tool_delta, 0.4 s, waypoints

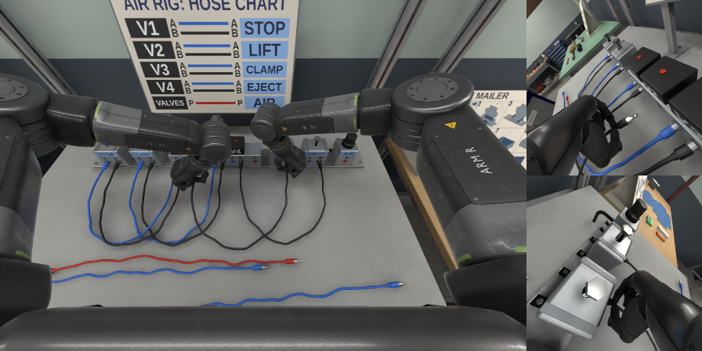R 79 533 389, -18 98 -4, 98 17 -6, 0, tips 15 38 106, 19 53 109, 7 45 63, -10 43 56, -22 41 51. L -209 511 333, 0 100 1, 100 0 -3, 0, tips 18 -37 106, 19 -53 108, 6 -44 63, -10 -41 57, -22 -41 52. Base. Head 0 54. Camera 1425, 0 82 58, 100 0 0

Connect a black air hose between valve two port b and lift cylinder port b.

R499500501500500500501t506522485i506477481m500500500r500500500l500500500 L497500485500500500501t502489494i502511493m500498499r499498498l500500499 E499500
